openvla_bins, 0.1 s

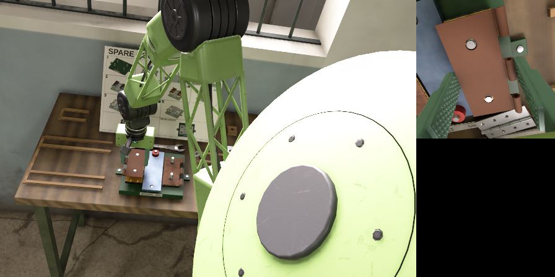R -236 75 1258, -16 72 68, -99 -10 -12, 62. Base. Camera 1003, 15 -72 -68

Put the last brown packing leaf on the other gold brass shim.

127 130 130 128 128 128 121 128 128 128
